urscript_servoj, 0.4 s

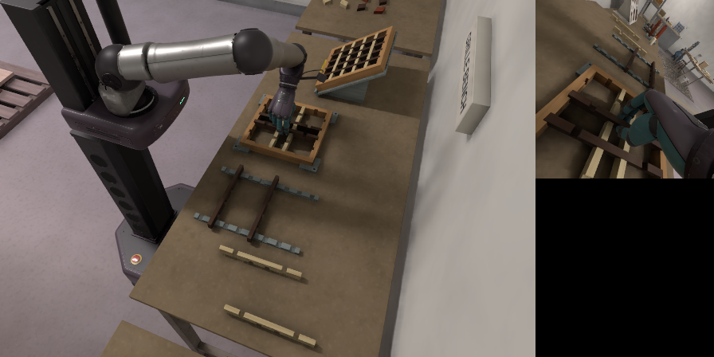R joints -12 76 54 85 106 -97 -1, 435 241 836, 4 -5 -100, -1 -100 5, 7, tips 15 34 124, 23 56 126, 6 56 125, -10 40 63, -21 38 55. Torso joints 730. Base. Camera 680 -572 1697, -21 56 -80, 93 36 0
servoj([-0.2099, 1.3332, 0.9456, 1.4812, 1.8486, -1.6874, -0.0178])
rq_move(237)
set_thumb([0.015, 0.034, 0.124])
set_index([0.023, 0.056, 0.126])
set_middle([0.006, 0.056, 0.125])
set_ring([-0.010, 0.040, 0.063])
set_little([-0.021, 0.038, 0.055])
set_torso([0.730])
set_base([0.000, 0.000, 0.0000])

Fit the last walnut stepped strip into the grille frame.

servoj([-0.2154, 1.3505, 0.9348, 1.4657, 1.8385, -1.6780, -0.0223])
rq_move(255)
set_thumb([0.017, 0.050, 0.118])
set_index([0.022, 0.047, 0.122])
set_middle([0.006, 0.049, 0.122])
set_little([-0.020, 0.038, 0.055])
set_base([0.000, 0.000, 0.0001])
